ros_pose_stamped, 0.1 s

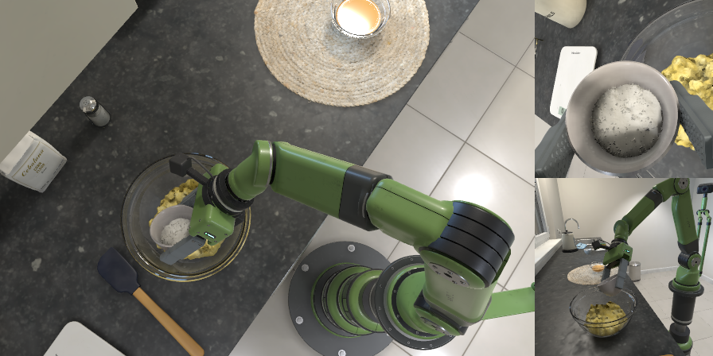R 172 409 169, -20 70 -69, 86 -21 -47, 80. Camera 50 273 966, 23 -3 -97, -16 -99 0
pose: {position: {x: 0.1724, y: 0.4087, z: 0.1695}, orientation: {x: -0.769, y: -0.503, z: -0.115, w: 0.379}}
gripper: {position: 0.0797}

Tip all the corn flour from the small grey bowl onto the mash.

pose: {position: {x: 0.1697, y: 0.4102, z: 0.1675}, orientation: {x: -0.773, y: -0.496, z: -0.108, w: 0.381}}
gripper: {position: 0.0670}
